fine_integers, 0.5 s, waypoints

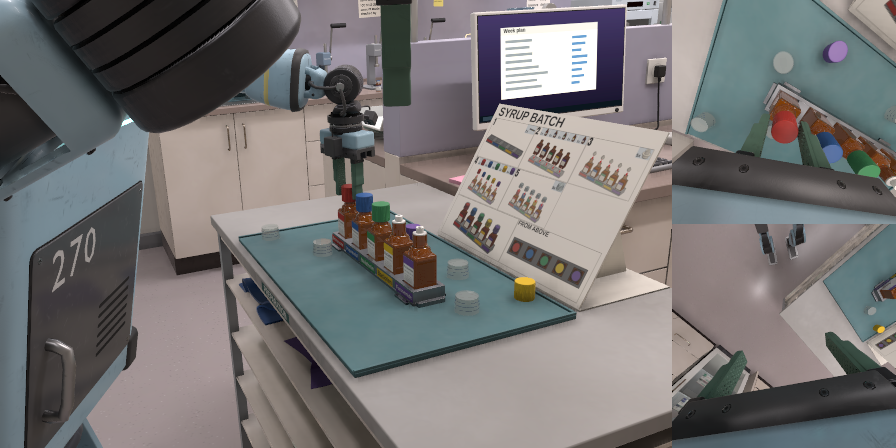R 425 -75 400, 0 0 -100, 0 100 0, 110. L 328 594 125, 1 0 -100, 70 -71 0, 40. Base. Camera 425 -631 457, -10 95 -31, 100 9 -5
42542,-7473,40048,-13,-31412,-2,11000,32819,59437,12452,29083,11870,111,3974,0,0,0

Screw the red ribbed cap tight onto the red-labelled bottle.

42544,-7480,40051,-13,-31413,-4,11000,32811,59461,12434,29083,11870,111,1974,5,-3,-2
